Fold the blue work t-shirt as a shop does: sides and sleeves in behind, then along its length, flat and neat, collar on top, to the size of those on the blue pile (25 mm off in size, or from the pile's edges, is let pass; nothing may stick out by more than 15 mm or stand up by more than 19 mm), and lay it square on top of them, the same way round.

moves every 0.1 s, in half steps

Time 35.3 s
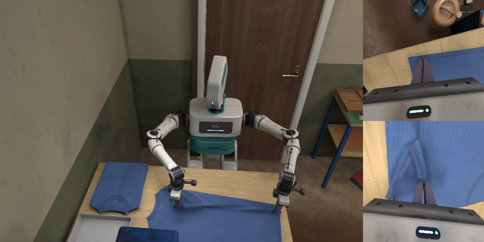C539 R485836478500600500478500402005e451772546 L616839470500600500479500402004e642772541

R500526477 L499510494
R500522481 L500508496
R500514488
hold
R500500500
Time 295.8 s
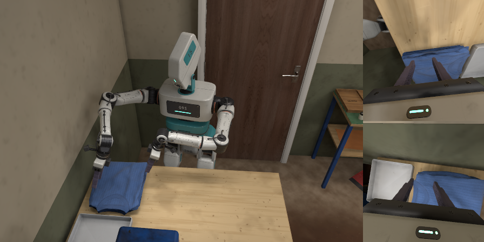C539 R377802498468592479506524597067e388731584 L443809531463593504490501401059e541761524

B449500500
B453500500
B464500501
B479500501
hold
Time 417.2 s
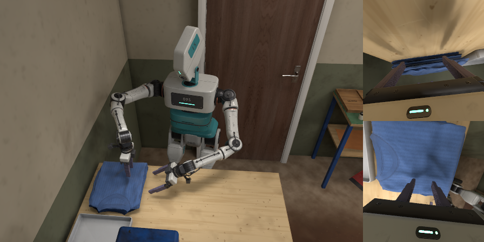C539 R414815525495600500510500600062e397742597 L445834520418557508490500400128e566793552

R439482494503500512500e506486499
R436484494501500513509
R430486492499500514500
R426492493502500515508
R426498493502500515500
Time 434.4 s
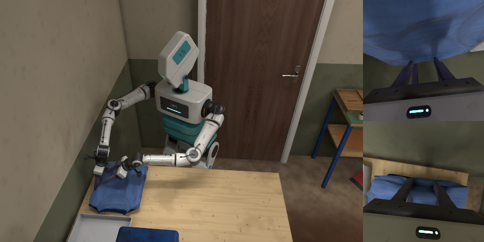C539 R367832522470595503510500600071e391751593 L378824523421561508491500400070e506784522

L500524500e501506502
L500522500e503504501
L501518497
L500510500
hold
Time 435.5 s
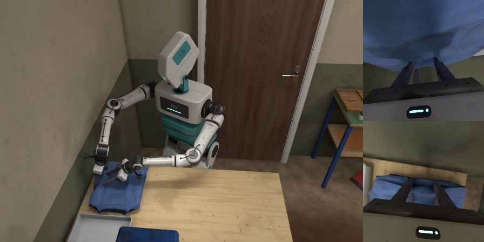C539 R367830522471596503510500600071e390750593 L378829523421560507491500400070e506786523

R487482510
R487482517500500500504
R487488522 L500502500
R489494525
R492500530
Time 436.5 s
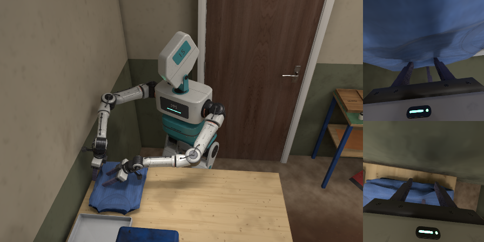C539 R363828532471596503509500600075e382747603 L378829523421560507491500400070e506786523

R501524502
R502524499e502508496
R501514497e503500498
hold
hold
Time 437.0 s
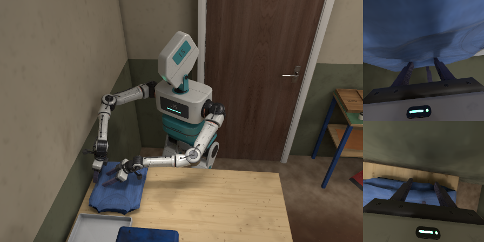C539 R363833532471596503510500600075e382748603 L378829523421560507491500400070e506786523

R500502500
hold
L500498500
L502488499
L502476499
L501470502
L503468505
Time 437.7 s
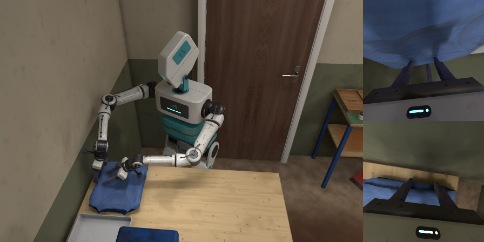C539 R363833532471596503509500600075e382748603 L378825523421560507491500400070e507784522

L507474512
L508482518
R502502499 L505490513
R504502500
R508502498
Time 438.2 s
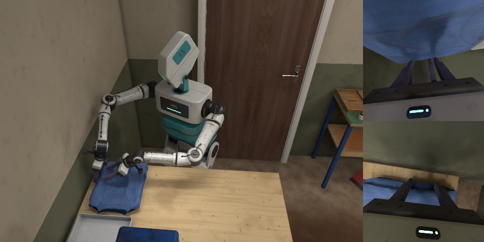C539 R363833532470595503510500600075e382748603 L380821526421560507491500400070e508783520

R511502498
R511502498
R511502498
R512502497
R513502499
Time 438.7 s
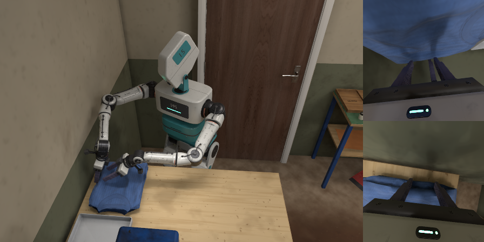C539 R365832532470595503510500600075e382748602 L380821526421560507491500400070e508783520

R512504500
R509504499
R509504499
R511504498 L498502501
L494506506
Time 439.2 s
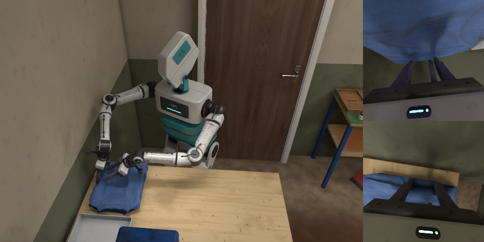C539 R367832532470595503510500600075e383748602 L379821526421560507491500400070e508783520

L492510510
L492514510
L496518505
L498522501
L498524501
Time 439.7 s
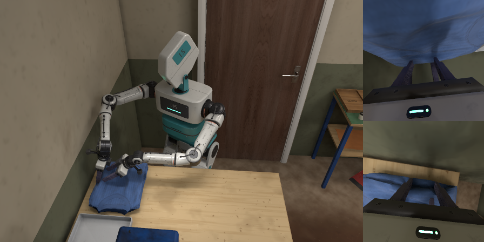C539 R368832532470595503510500600075e383748602 L378825528421560507491500400070e507785522

L498526501
L500524500
hold
hold
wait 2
L499504498
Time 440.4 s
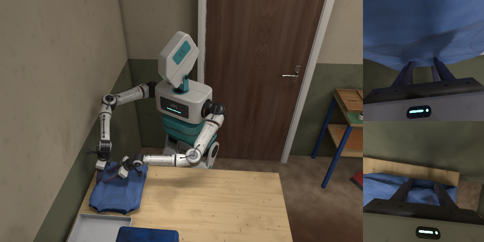C539 R368832532470595503510500600075e383748602 L378829528420560507491500400070e507787523

hold
hold
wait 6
R500496500
R500488500
R496484500
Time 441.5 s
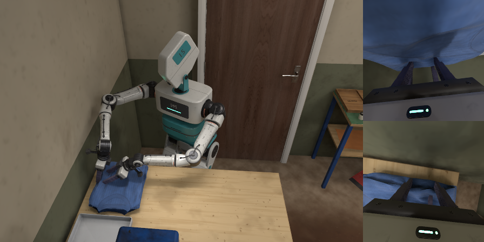C539 R368831532471596503509500600075e383747602 L378829528420560508491500400070e506787523

R493482500
R490484494
R488486491
R486488488
R485490486
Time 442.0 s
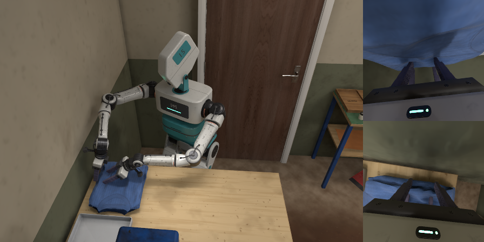C539 R365827530471596503510500600075e383747602 L378829528420560508491500400070e506787523

R487498482
R489506481
R494512485
R497512490
R499516494
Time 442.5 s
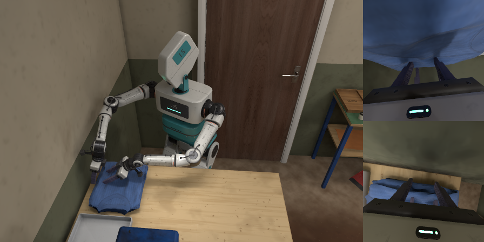C539 R363828526471596503510500600075e386749598 L378829528420560508491500400070e506787523

R501518497 L502502499
R502520499
R503518501
R503512501
hold
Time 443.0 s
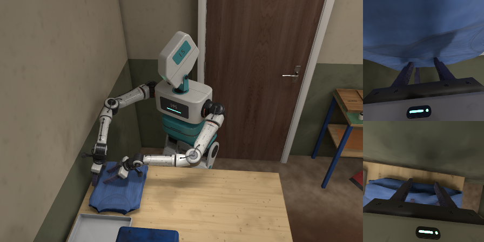C539 R363833526471596503510500600075e386752597 L378829528420560508491500400070e507787523

R500502500
hold
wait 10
L500488500
L500476500
L501468497
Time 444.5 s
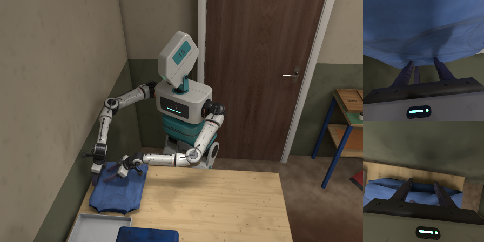C539 R363833526471596503510500600075e386752597 L378826527421560507491500400070e507786523

L504468495
L506472487
L508478482e507484489
R502502499 L505488485e507488491
Re502492499 Le501496497
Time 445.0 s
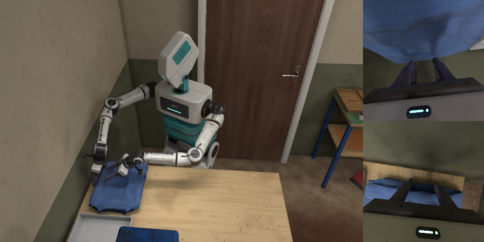C539 R363833526471596503510500600075e387752597 L380821524421560507491500400070e508782520

R506502499
R509502499
R511502498
R511502498
R511502498
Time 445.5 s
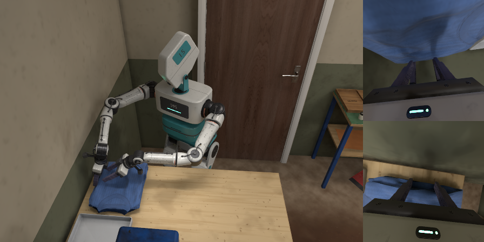C539 R365833526470595503510500600075e387750597 L379821524421560507491500400070e508782520

R510502497
R508502498
R509502499
R509502499
R508502498 L499502498
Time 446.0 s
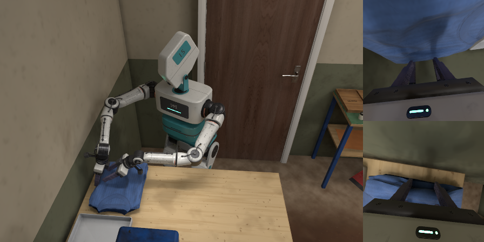C539 R367833526470595503510500600075e387750597 L379821524421560507491500400070e508782520

L493504492
L489508486
L490514487
L494518490
L497522495
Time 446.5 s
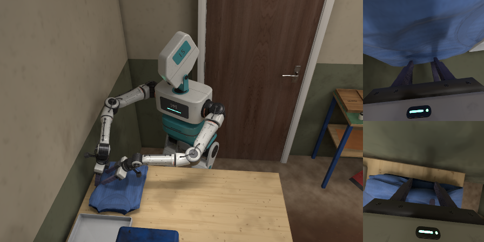C539 R367833526470595503510500600075e387750596 L377824522421560508491500400070e506783522

L497526499
L500528500
L500526500
L500516500
hold
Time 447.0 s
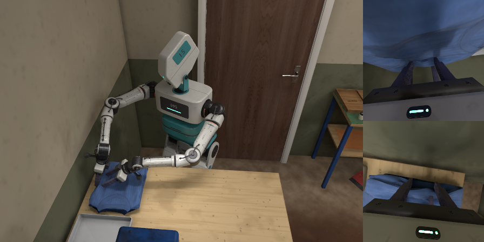C539 R367833526470595503510500600075e387750596 L377829522420560507491500400069e506786523

hold
hold
R500494500
R500486500
R496482498
R494482497500500500505
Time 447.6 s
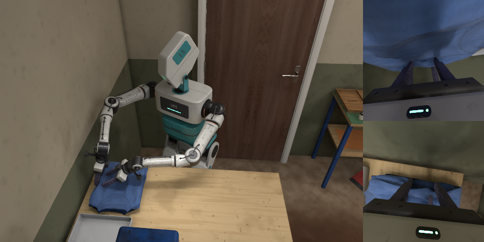C539 R367830526471596503509500600075e387749597 L377829522420560507491500400069e506786523

R490484494
R488486491500500500510
R486488485
R485492483
R486498480
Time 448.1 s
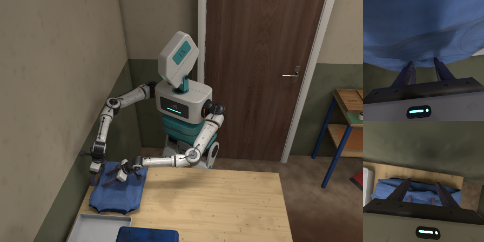C539 R363826522471596503509500600085e389749594 L377829522420560507491500400069e506786523

R491504480
R495510484
R497514490
R499518494
R501518497
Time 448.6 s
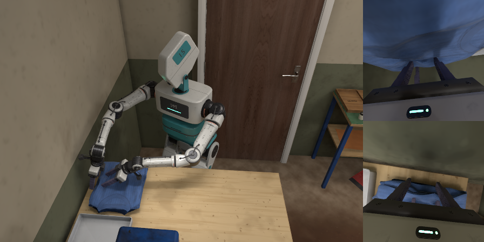C539 R362830519471596503509500600085e394753590 L377829522420560507491500400069e506786523

R503520501
R501518502
R500512500
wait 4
R500502500
hold
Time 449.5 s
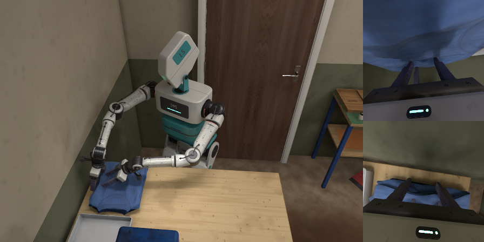C539 R363833519471596503509500600085e394755590 L377829522420560507491500400069e506786523

L502502499
hold
L500502500
L496502500
L493502500
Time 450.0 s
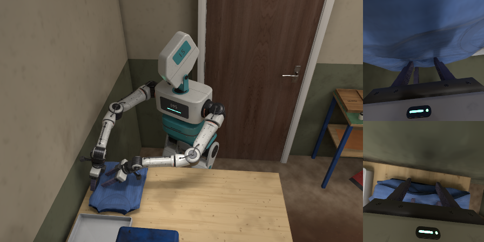C539 R363833519471596503509500600085e394755590 L377829522421560507491500400070e505786524

L491502501
L489502502
L489500502
L489500502
L487502501
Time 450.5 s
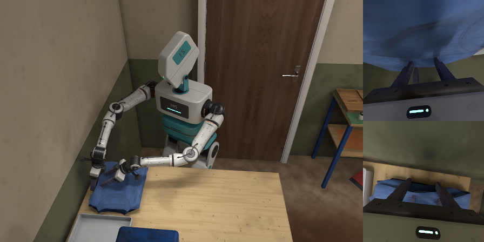C539 R363833519471596503509500600085e394755590 L374829522421560508491500400070e503785525

L487502501
L489500502
L493500500
L493502500
hold
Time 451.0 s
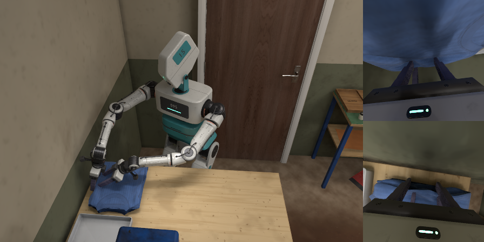C539 R363833519471596503509500600085e394755590 L372829522421560508491500400070e500785527

L496502500
hold
hold
hold
R500502500
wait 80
L502494499
L504488500
L504484500
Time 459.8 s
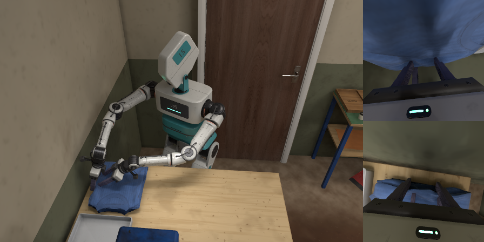C539 R363833519471596503509500600085e394755590 L372828522421561507491500400070e500784526

L504482500500500500497
L503480498
L502480496500500500490
L500480493500500500478
L499482487500500500474e499484494
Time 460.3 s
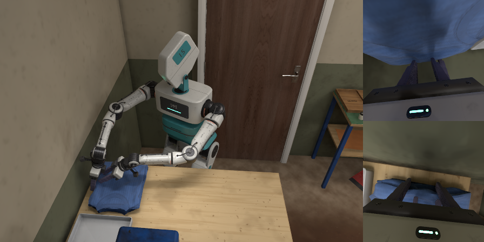C539 R363833519471596503509500600085e394755590 L373822521421560507491500400048e501782524

L493492483
L488502484
L488510491
L492516498
L494522501
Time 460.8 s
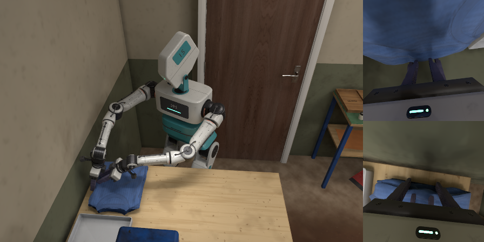C539 R363833519471596503509500600085e394755590 L371823518421561508491500400035e498781526

L496522500
L496522500
L496520500
L497518499
L500518500
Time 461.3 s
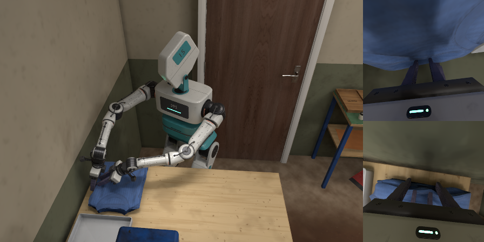C539 R363833519471596503509500600085e394755590 L370828519421560507491500400035e497784528

L500512500
L500508500
hold
hold
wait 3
L504494500
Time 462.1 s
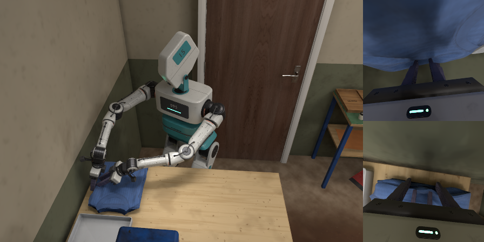C539 R363833519471596503509500600085e394755590 L370829519420560507491500400035e497784529

L506480499
L511472498
L515470498
L522472498
L527476498
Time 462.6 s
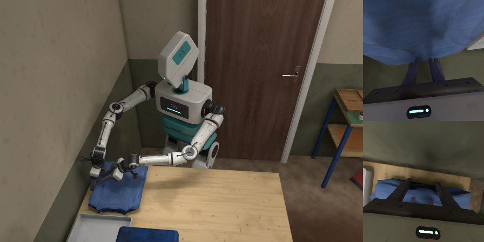C539 R363833519471596503509500600085e394755590 L374822518421560507491500400035e501782524

L523486507e527492479
L517494520500500500503
L510496536
L508498544500502500505
L504498554
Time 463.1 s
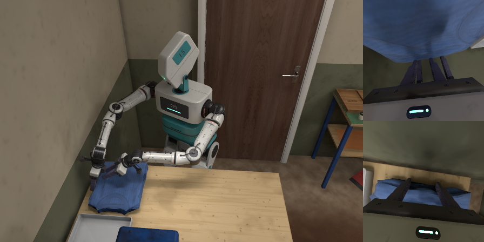C539 R363833519471596503509500600085e394755590 L378820526421560507491500400040e506781521

L501498557500500500503
L499500561
L498500559
L496498553
L494498545
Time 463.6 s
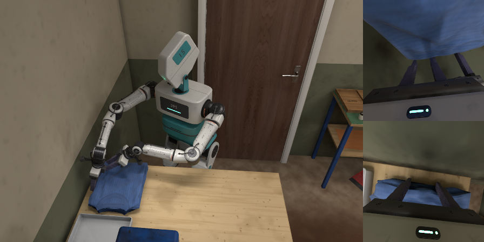C539 R363833519471596503509500600085e394755590 L377819542421560507491500400043e505783522

L489502532
L482506520
L475514508
L474520504
L484530500
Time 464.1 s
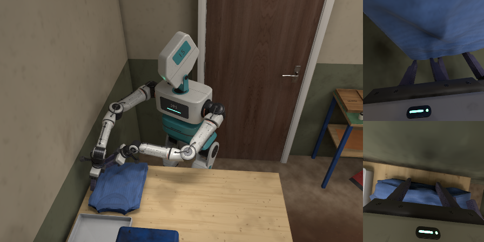C539 R363833519471596503509500600085e394755590 L372823546421560507491500400043e500784527

L491534501e494508510
L495534499
L497530499
L500520500
hold
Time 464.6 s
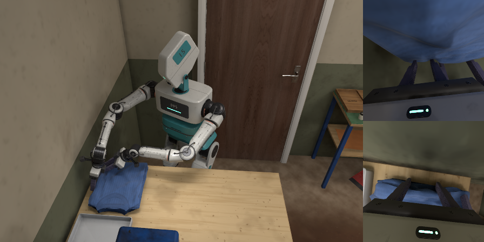C539 R363833519471596503509500600085e394755590 L371829546420560507491500400043e499787529

hold
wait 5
L504484500
L509464499502500499503
L516456495
L526460489500500500511
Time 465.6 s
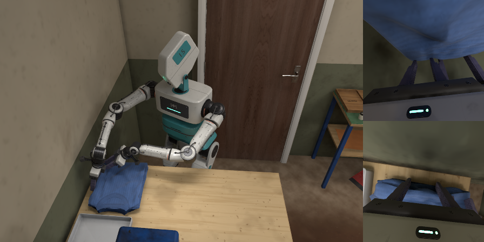C539 R363833519471596503509500600085e394755590 L373823546420560508491500400043e500785526

L543466479
R499500498 L557474471500500500520
R497492499 L564482467e561490462
R494482501 L567490468500500500507
R493472500 L571496470
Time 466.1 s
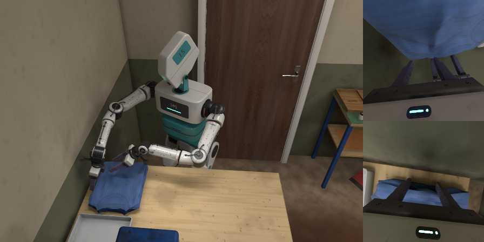C539 R362831519471596503509500600085e393754590 L388817538420560507491500400070e515782517

R496466500 L573500471502502499508
R498464501 L576502471
R500462500500500500503 L576502471500500500509
R502464499 L579500472
R507468500499500503509e500476500 L580500471499500498509
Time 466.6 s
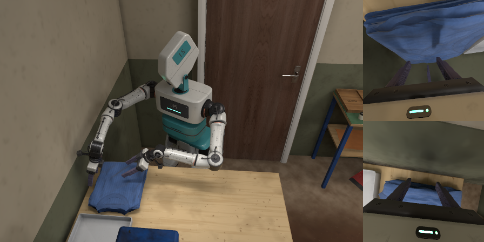C539 R362821519471596503509500600085e393749591 L409817530420560507491500400087e537783511

R514472501500500504500e502472503 L579500472e581482492
R522474501500500504509 L578500475502500499509
R525478499 L575500477
R522484498501500502500 L573502478500502500513
R513492499 L569506480
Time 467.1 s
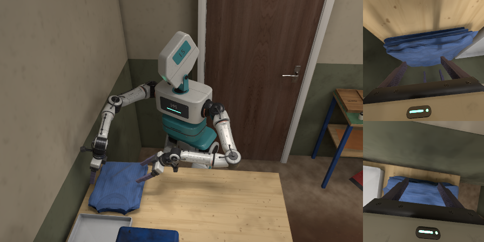C539 R367815519468595503509500600100e393744592 L431817523420560507491500400118e559779511

L567516484500500500509
L557530487
L545542490
L527550495501500502500
L512552497502500503500
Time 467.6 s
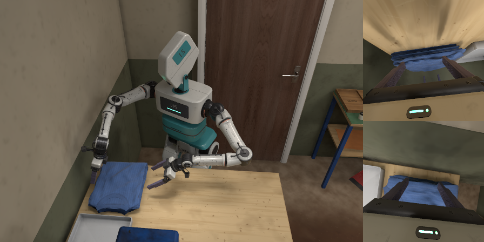C539 R367815519467595503509500600100e394743592 L445825520420559507491500400127e574779516

L504554500500500504500
L502550499
L502530499
L500510500500500500500
hold
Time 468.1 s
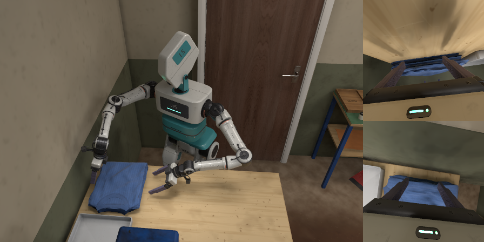C539 R367815519467595503509500600100e394743592 L445835520419557507491500400127e574783518

hold
hold
hold
L500498500
hold
L500498500
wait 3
R508502509500500496478
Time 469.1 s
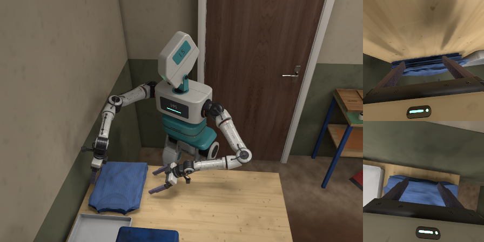C539 R367815519467595503509500600100e394744592 L445835520419558507491500400127e574783518

R513506518499500491460
R515508521498500489460
R515512521497500488460
R514516520499500487460
R511520514499500487476
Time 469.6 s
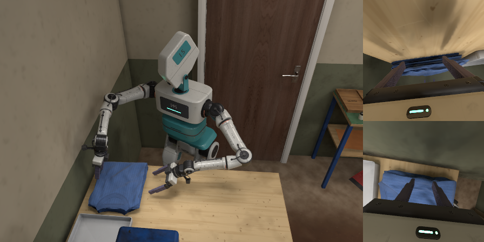C539 R371817524477597502509500600060e387743598 L445835520419558507491500400127e574783518

R507526508500500488500
R502530503500500493500
R498532501
R496534500
R494532501
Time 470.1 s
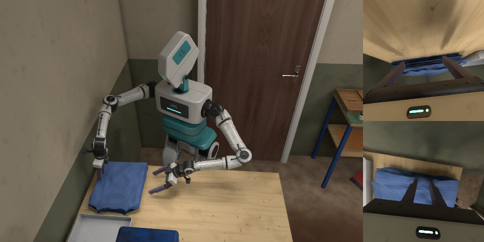C539 R372826526483598502509500600039e385748599 L445835520419558507491500400127e574783518

R494530501
R493526500e502508496
R493522500
hold
R498506501
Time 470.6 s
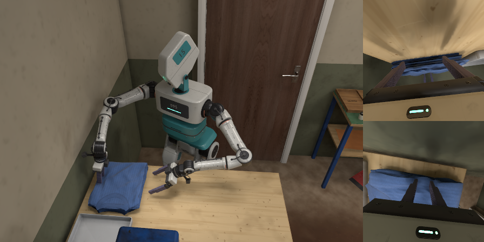C539 R370831526482598501509500600039e386751598 L445835520419558507491500400127e574783518

R498506501
R498504501
R498492501
R498478501
R498470501
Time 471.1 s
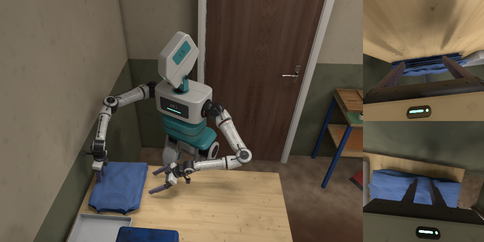C539 R370828526483598501509500600039e385749599 L445835520419558508491500400127e574783518

R499468498
R502470492
R503474482
R503478470
R503486461
